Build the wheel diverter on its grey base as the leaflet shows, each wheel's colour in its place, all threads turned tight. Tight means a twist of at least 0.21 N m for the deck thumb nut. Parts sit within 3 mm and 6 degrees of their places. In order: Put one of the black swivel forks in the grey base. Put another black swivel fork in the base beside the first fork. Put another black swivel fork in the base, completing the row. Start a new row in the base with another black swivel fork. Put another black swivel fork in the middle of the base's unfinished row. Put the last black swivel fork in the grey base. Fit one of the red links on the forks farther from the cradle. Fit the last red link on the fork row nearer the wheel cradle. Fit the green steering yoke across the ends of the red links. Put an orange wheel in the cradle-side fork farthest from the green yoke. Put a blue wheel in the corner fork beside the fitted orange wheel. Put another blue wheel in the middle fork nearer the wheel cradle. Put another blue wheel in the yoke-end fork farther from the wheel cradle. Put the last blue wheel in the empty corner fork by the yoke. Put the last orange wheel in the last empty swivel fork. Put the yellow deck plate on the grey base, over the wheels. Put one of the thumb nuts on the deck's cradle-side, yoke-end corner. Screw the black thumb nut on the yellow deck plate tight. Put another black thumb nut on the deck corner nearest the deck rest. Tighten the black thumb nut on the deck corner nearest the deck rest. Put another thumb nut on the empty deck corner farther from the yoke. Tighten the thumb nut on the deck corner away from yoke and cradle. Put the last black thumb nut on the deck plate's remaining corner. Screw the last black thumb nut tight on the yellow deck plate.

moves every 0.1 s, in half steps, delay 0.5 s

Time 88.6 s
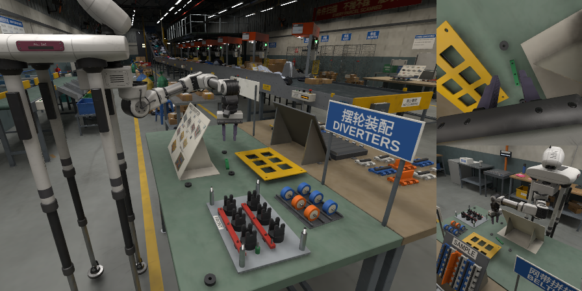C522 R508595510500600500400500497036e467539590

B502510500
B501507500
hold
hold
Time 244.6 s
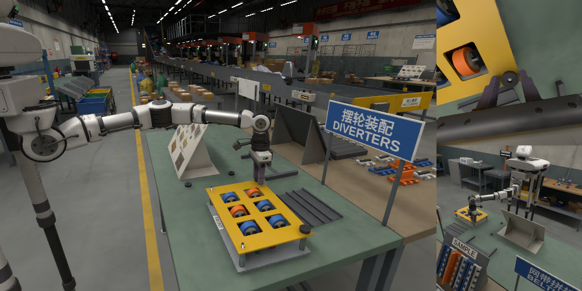C522 R534615449501600499464501593038e444554463

R500500500500380498500
R500500500500380498500
R500500502500378498500e502484498
R500500500500378500500
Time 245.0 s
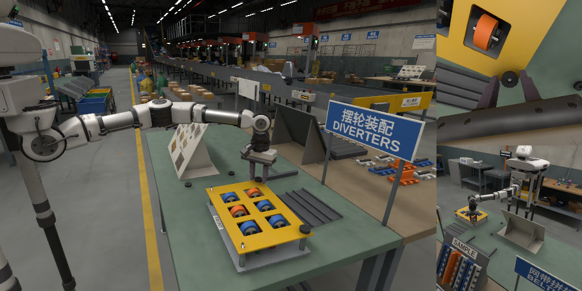C522 R534615449501600499407501536038e444553463

R500500500500378500500
R500500500498380500500
R500498502500380498500
R500500500500378498500
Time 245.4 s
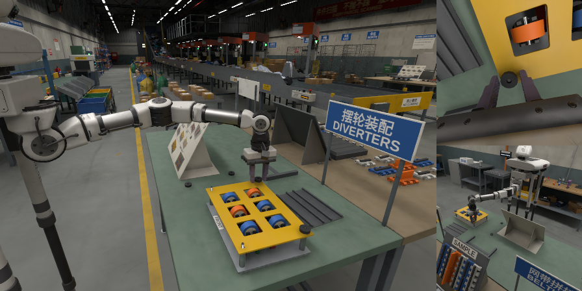C522 R534615449501600499411501454038e444551463

R500500500500378500500
R500500500500378500500
R500500500500380500500
R498500500500380498500
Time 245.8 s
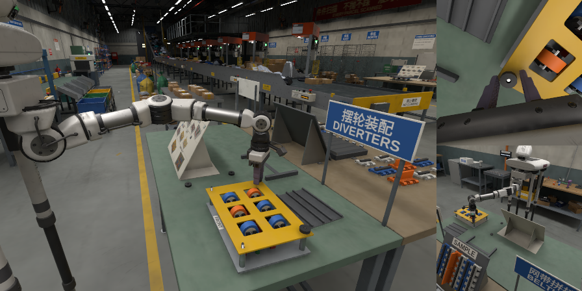C522 R534615449500600499475499403038e444549462

R500500500500378498500
R500500502500378500500
R500500500500380500500
R500500500500380500500
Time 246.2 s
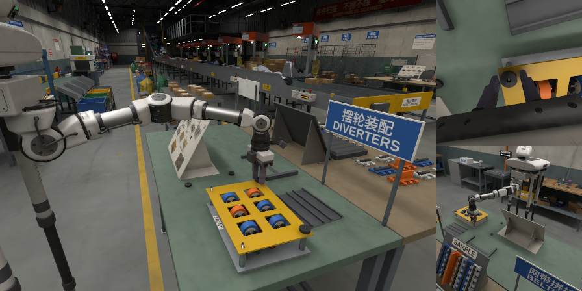C522 R534615449501600499565499424038e444548461

R500500500500378500500
R500498500500378500500
R500500500500386498462
R500500500500426498500
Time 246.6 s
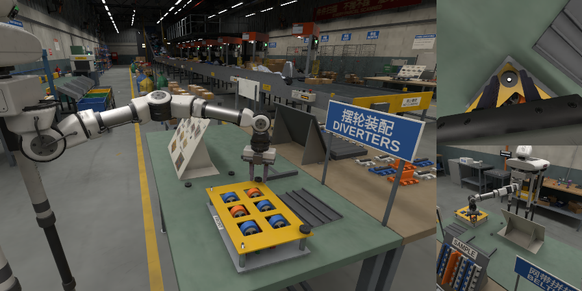C522 R534615449501600499599499487038e444546461

R500500500500470500500
hold
hold
hold
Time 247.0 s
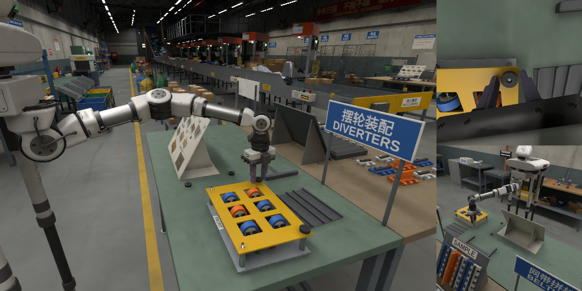C522 R534615449501600499575500566038e445544460

hold
hold
R498500500500546500500
R498500500500594500500
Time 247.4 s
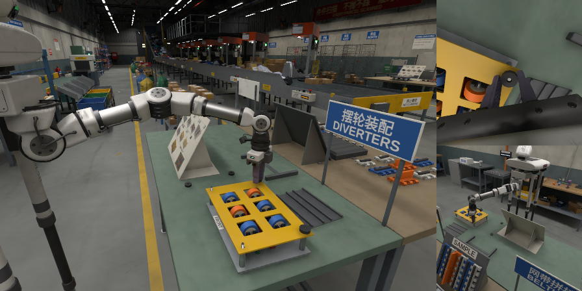C522 R534615449501600500559500581027e445543460

R498502500500620502500
R500502500500622502500
R500502500500620502500
R500502500500620502500
R500502500500622502500
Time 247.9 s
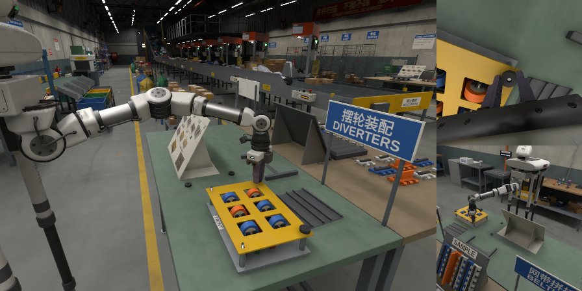C522 R534615449501600499580499560027e444544460

R500502500500622502500
R500502500500622502500
R500502500500620500500
R500502500502622500500
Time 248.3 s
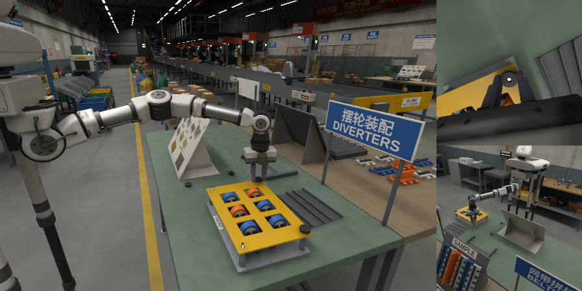C522 R534615449501600499600499490027e444546461

R500502500502622500500
R500502498502622500500
R500502498502620500500
R500502498502622500500
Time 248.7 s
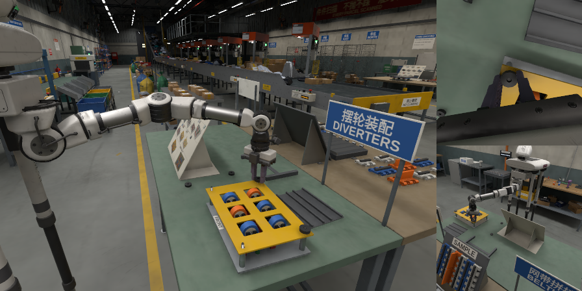C522 R534615449501600499558498419027e444549462

R500502498500622500500
R500502498500622500500
R500502498502622500500
R500502498502622500500
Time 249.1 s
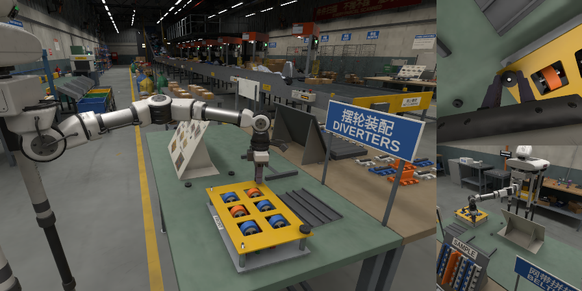C522 R534615449501600499478499402027e444550463

R500502498500622500500
R500502498500622502500
R500502498500622502500
R500502498500620500500
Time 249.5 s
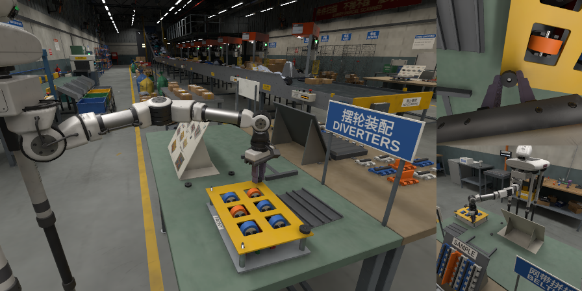C522 R534615449501600499412500452027e444552463

R500502498500620500500
R500502498500622502500
R500502498502614502511
R500502498502574500500
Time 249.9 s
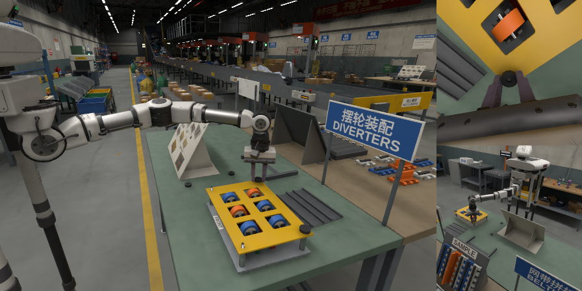C522 R534615449501600499406501534027e444553463

R500502498500532500500
hold
hold
hold
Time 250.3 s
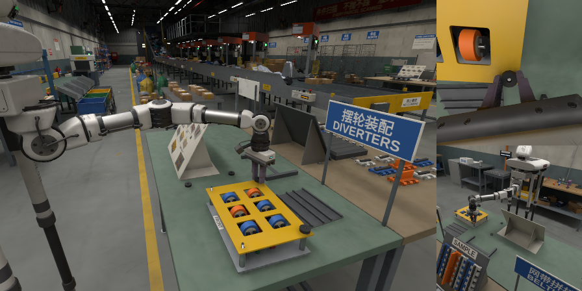C522 R534615449501600499462502593027e444554463

R500498500500492500500
R500498500500452500500
R500500500500408500500
R500500500500384500500
